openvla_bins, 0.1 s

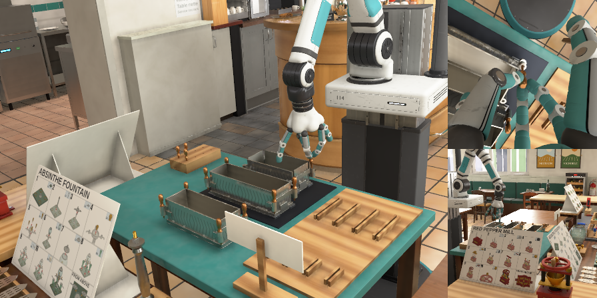R 257 9 1388, 21 85 48, 37 38 -84, 7, tips 0 -11 146, 89 -29 145, 7 10 147, -7 9 146, -89 -29 145. Base. Camera 1497, -9 -93 -37

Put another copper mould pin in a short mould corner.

129 129 129 124 127 131 0 128 128 128 128 128 128 128 128 128 128 128 128 128 128 128 128 128 128
